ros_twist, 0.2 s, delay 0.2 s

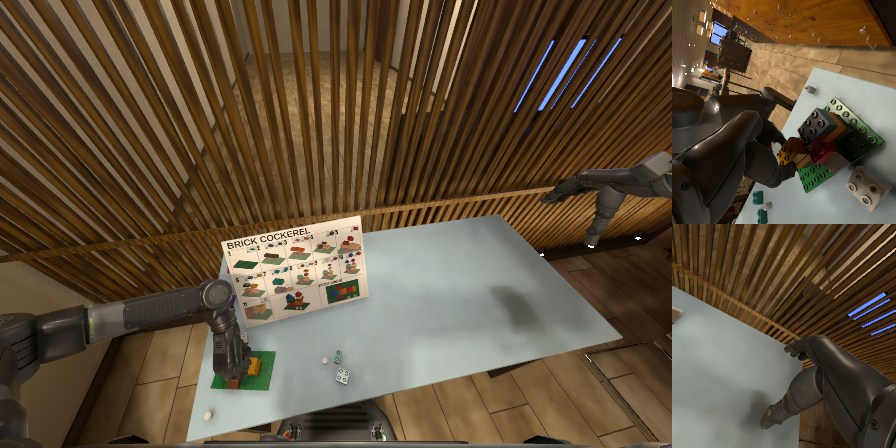R 394 -470 444, 0 0 -100, 100 0 0, 96, tips 15 -12 123, 21 106 124, 4 106 125, -13 107 122, -28 104 102. L 219 239 68, -3 -39 -92, 100 -5 -1, 15, tips 15 -26 124, 16 -67 125, 7 -45 62, -10 -43 56, -22 -42 51. Base. Head 0 46. Camera 71 -1 760, 70 0 -72, 0 -100 0

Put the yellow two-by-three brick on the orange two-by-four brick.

right_twist: {linear: {x: -0.003, y: -0.002, z: 0.000}, angular: {x: 0.00, y: 0.00, z: 0.00}}
right_gripper: {position: 0.096}
right_thumb: {thumb_x: 0.000, thumb_y: 0.000, thumb_z: 0.000}
right_index: {index_x: 0.000, index_y: 0.000, index_z: 0.000}
right_middle: {middle_x: 0.000, middle_y: 0.000, middle_z: 0.000}
right_ring: {ring_x: 0.000, ring_y: 0.000, ring_z: 0.000}
right_little: {little_x: 0.000, little_y: 0.000, little_z: 0.000}
left_twist: {linear: {x: -0.004, y: 0.010, z: -0.030}, angular: {x: 0.00, y: 0.00, z: 0.00}}
left_gripper: {position: 0.000}
left_thumb: {thumb_x: 0.005, thumb_y: -0.021, thumb_z: -0.015}
left_index: {index_x: 0.005, index_y: 0.024, index_z: -0.020}
left_middle: {middle_x: 0.000, middle_y: 0.000, middle_z: 0.000}
left_ring: {ring_x: 0.000, ring_y: 0.000, ring_z: 0.000}
left_little: {little_x: 0.000, little_y: 0.000, little_z: 0.000}
cmd_vel: {linear: {x: 0.000, y: 0.000}, angular: {z: 0.00}}
head: {pan: 0.00, tilt: 0.00}
